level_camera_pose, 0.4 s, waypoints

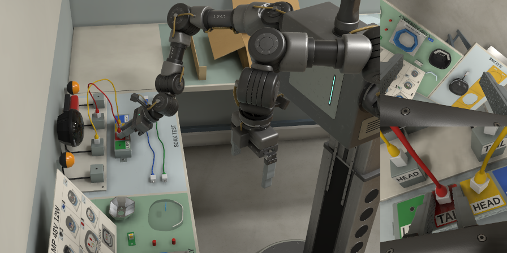R -240 1342 1664, -78 63 2, 3 0 100, 26. L 141 859 952, 0 100 0, 49 0 -87, 110. Base. Camera 1397, 1 62 79, 100 -1 0
R440836666422563502503500600026 L535715488500600500549500413110 B500500500

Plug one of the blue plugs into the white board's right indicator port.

R442834666422563502502500600028 L536715488500600500549500413110
